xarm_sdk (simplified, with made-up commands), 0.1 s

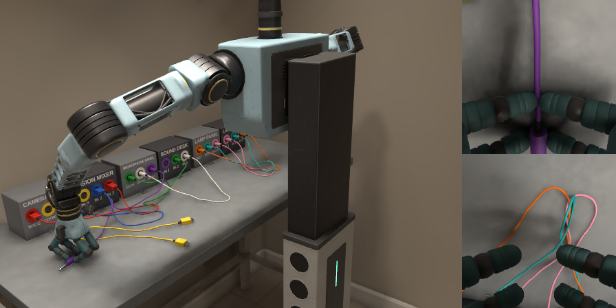R 330 -370 141, 0 0 -100, -25 97 0, 24, tips 19 -20 109, 19 20 109, -19 20 109, -19 -20 109. L 354 467 -7, 0 0 -100, -94 -34 0, 0, tips 19 7 109, 19 -9 109, -19 -14 109, -19 14 109. Base. Camera -644 978 641, 62 -71 -33, -77 -64 -4
right.set_servo_cartesian([329.7, -369.6, 140.9, 179.7, 0.0, -165.4])
right.set_gripper_position(185)
right.move_thumb(18.6, -20.2, 109.3)
right.move_index(18.6, 20.4, 109.1)
right.move_middle(-18.6, 19.9, 109.2)
right.move_ring(-18.6, -20.3, 109.2)
left.set_servo_cartesian([353.8, 466.8, -7.5, -179.9, 0.1, -69.9])
left.set_gripper_position(2)
left.move_thumb(18.6, 7.3, 109.3)
left.move_index(18.6, -9.2, 109.2)
left.move_middle(-18.6, -14.4, 109.0)
left.move_ring(-18.6, 13.6, 108.9)
base.move(0.0, 0.0, 0.0)

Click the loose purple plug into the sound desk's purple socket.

right.set_servo_cartesian([329.7, -369.1, 141.2, 179.8, -0.1, -165.4])
right.set_gripper_position(187)
right.move_index(18.6, 20.3, 108.8)
right.move_middle(-18.6, 19.8, 109.3)
right.move_ring(-18.6, -20.2, 109.3)
left.set_servo_cartesian([353.4, 466.6, -9.9, -180.0, 0.0, -69.9])
left.set_gripper_position(0)
left.move_thumb(18.6, 1.3, 104.3)
left.move_index(18.6, 0.3, 101.7)
left.move_middle(-18.6, -4.4, 102.0)
left.move_ring(-18.6, 3.6, 101.9)
base.move(0.1, 0.0, 0.0)
